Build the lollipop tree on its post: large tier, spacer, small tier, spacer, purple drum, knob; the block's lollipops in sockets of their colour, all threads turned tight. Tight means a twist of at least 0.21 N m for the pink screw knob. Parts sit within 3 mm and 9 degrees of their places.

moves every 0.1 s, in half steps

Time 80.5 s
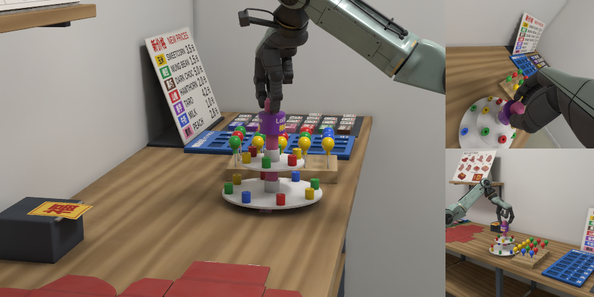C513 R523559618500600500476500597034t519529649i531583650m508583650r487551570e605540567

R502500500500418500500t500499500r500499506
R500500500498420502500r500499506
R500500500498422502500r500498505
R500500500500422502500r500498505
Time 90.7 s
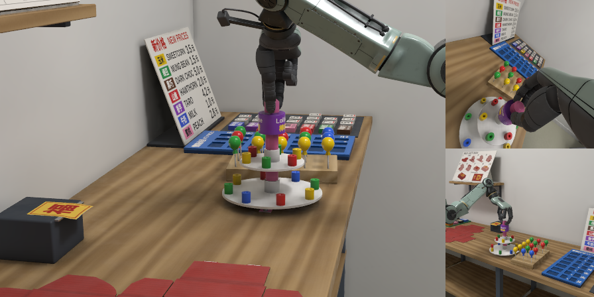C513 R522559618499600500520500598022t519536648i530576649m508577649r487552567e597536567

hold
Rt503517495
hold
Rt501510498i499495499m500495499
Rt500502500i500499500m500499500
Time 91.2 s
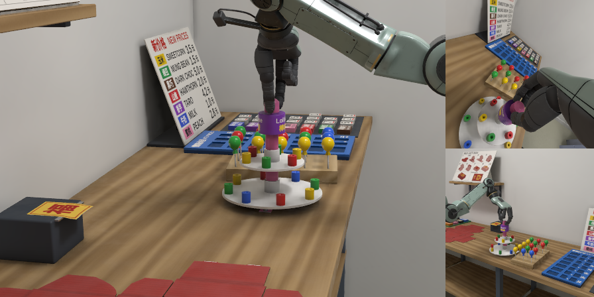C513 R522559618500600500523500597022t519536648i531576650m508577649r487552567e597535567

R500498500500498500500t500499500i500501500m500501500
R500500500
R500500500500490500500t500500499i500501500m500501500
R500500500500466500500t500499500i500501500m500501500
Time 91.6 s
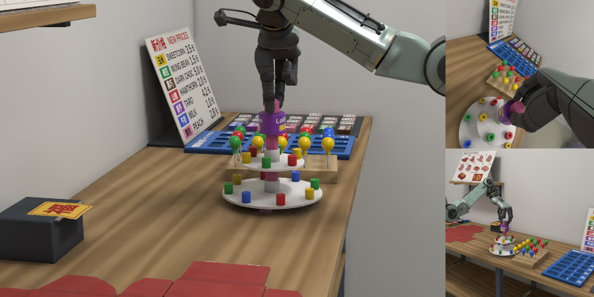C513 R522559618500600500519500598025t519534648i531578650m508578650r487552567e597536567

R502500500500444500500t500497500i500504500m500504500
R502500500500428500500t500497500i500503500
R502500500500418502500
R502500500500418502500i500501500r500498505
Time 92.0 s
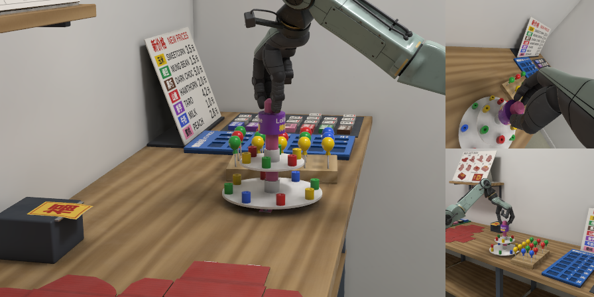C513 R523559618500600500467500594032t519531648i531581650m508582650r487552567e609542567

R500500500500422502500i500501500r500496508
R500500500498424500500t500499500r500497508
R500500500498424500500i500501500r500499507
R500500500500424502500r500500505
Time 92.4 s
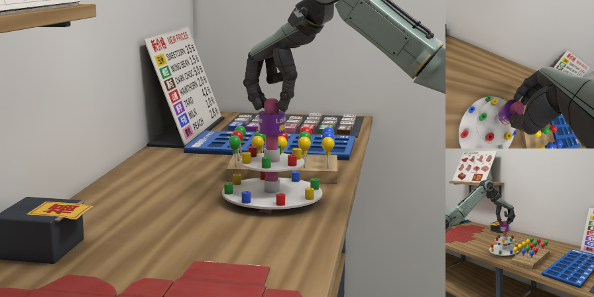C513 R523559618501600500419501559033t519530648i531582650m508582650r487548576e616544571

R502500500498426502500
R500500500498426500500r500500502
R500500502498424500500
R500502502498422500500
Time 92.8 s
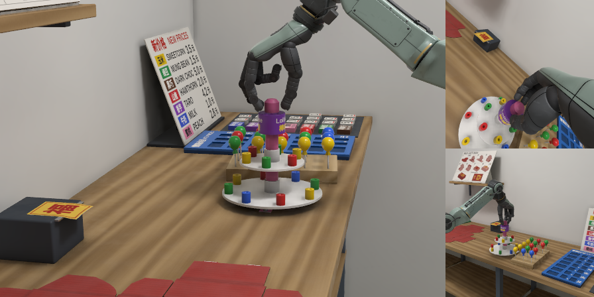C513 R523559618500600501400500505034t519530648i531582650m508582650r487548579e615542579

R500502502498420500500
R500500500498416500500
R500498500498416500500
R500498502498424500500
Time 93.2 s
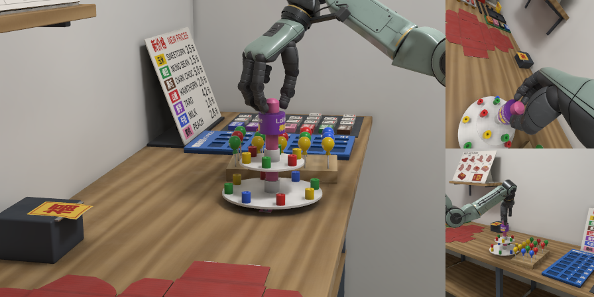C513 R523559619500600501417500444034t519530648i531582650m508582650r487549580e607535589

R500498500498432498500
R500498498498454498500
hold
hold
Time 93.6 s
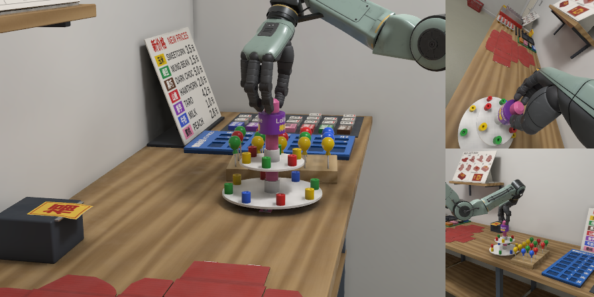C513 R523559619500600500441500419034t519530648i531582650m508582650r487549580e600528595

hold
Rt501499500
Rt501503500i500496500m500497500
Rt501504500i500495500m500496500
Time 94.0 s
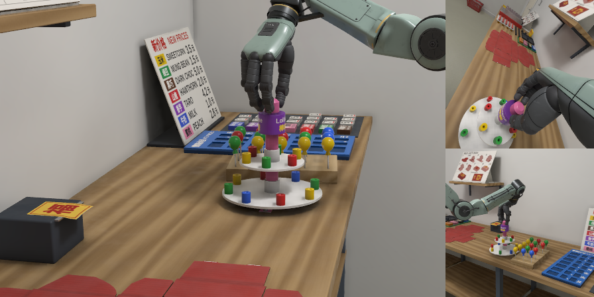C513 R523559618500600500441500420033t519530648i531582650m508582650r487549580e600528595

R500500500500502500500i500495500m500496500
Rt500503500i500496500m500496500
R500500500500502500500t500502500i500499500m500499500
R500500500500506500500t501512497i499495498m500495498r500500498
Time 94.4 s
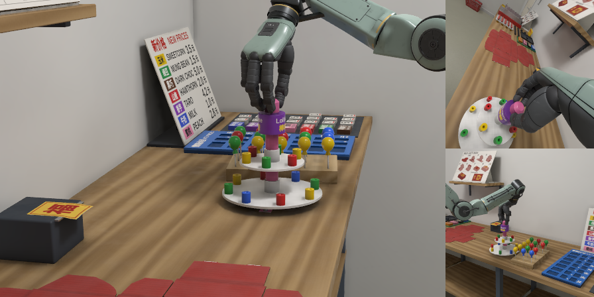C513 R523559619500600500439500420025t520533648i531577650m508578650r487549580e600528595

R500500500500526500500t502523493i498490497m499490496r500500496
R500500500500550500500t503526491i498488496m499488495
R500500498500570500500t503526492i498487496r500500496
R500500498500582500500t502524492r500500497
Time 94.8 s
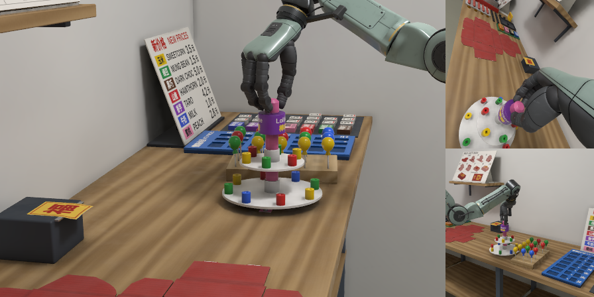C513 R523559619501600500415500447021t520536648i531576649m508576649r487549575e607535590

R500500498500584500500t502523493m500490496r500500497
R498500498502582500500t502521494i498489497m500491497r500501497
R498500498502580500500t503519494i498490497r500501497
R500500498502578500500t502518495i499491498m500492498r500501497
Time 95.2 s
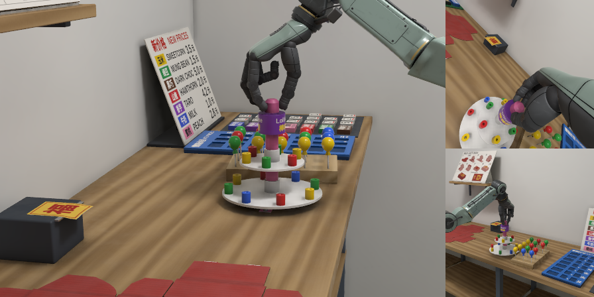C513 R523559618500600499400500508021t519536648i531575650m508576649r487549571e615542579

R500500500502576500500t502516496i499492498m500493498r500501497
R500500500502574500500t502515496
R498500498502574500500t502514496m500494497r500501498
R498502498500574498500t502512497i499494498m500495498r500501499
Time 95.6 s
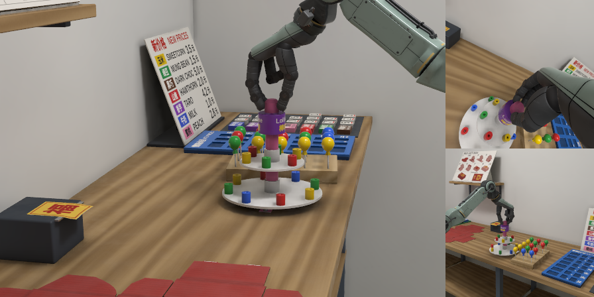C513 R523559618499600500421500561022t519535648i531575650m508576650r487551568e617545571

R500502500500576498500t502511497
R500500500500578498500
R498500498500580498500t502512497
R498500500500582498500
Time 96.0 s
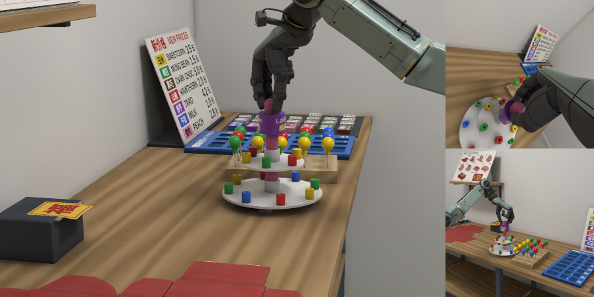C513 R523559618499600499470500595022t519535648i531576650m508576649r487551568e609542567

R500500500500578498500
R500500498500568498500
R500500500500550498500
R500500500500524498500
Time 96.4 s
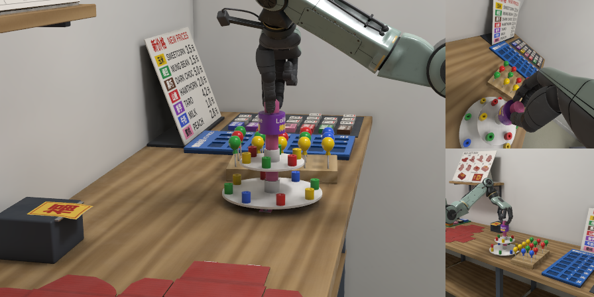C513 R523559618499600500521500598022t519535648i531576650m508576649r487551568e597536567

hold
hold
Rt502510497i499494498m500495498
R500500500500498500500t501504499i499498499m500498499
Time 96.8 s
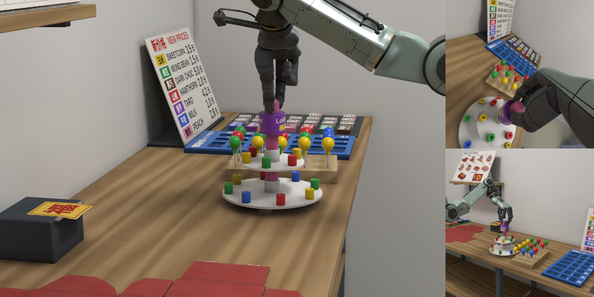C513 R523559618500600500523500597022t520535648i531576650m508576649r487551568e596535568

Rt500499500i500501500m500501500
R500500500500494500500
R500500500500474500500t500499500i500501500m500501500
R500500500500450500500t500499500i500501500m500501500
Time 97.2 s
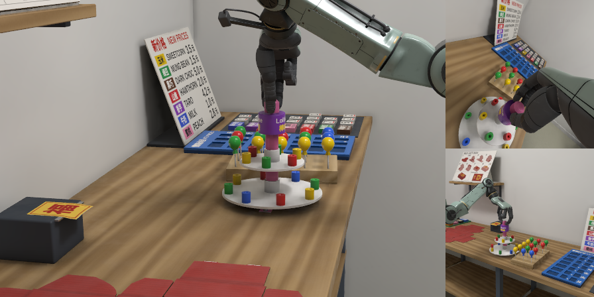C513 R522559618500600500508500600026t520533648i531577650m508578650r487551568e599537567

R500500500500432500500t500497500i500503500m500503500
R502500500500420502500t500496500i500504500m500504500
R502500500500418502500t500497500i500503500
R500500500500422502500t500499500i500502500r500498505
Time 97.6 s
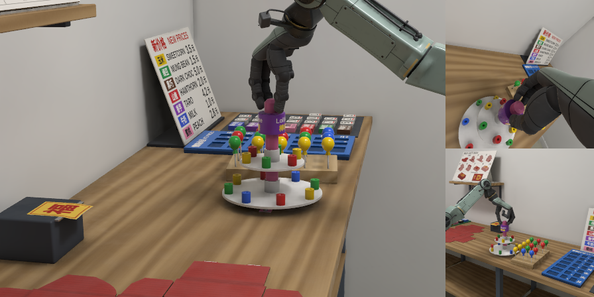C513 R523559618500600500450500587033t520530648i531581650m508582650r487551568e611543568

R500500500500424502500m500501500r500497507
R500500500500424500500i499501500r500497508
R500500500498424500500r500499507
R500500500498424502500
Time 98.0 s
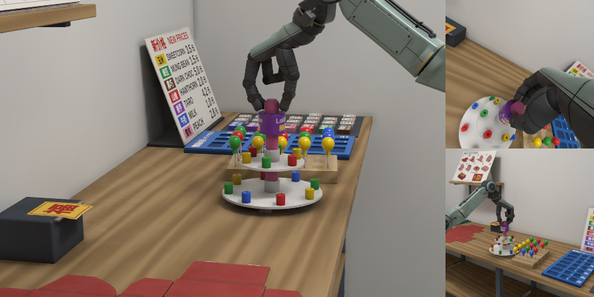C513 R523559618501600500410500544033t520530648i531582650m508582650r487548577e617544572

R500500502498424502500
R500500502498424500500r500500501
R500500500498422500500r500500501
R500500500498420500500
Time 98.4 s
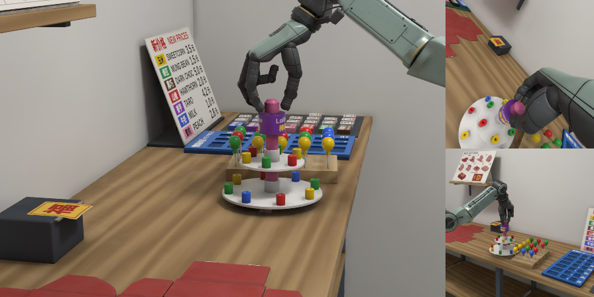C513 R523559618500600501401500486033t520530648i530582650m508582650r487548579e614541580

R500498502498416500500
R500498502498414500500
R500500500498420500500
R500498500498430500500
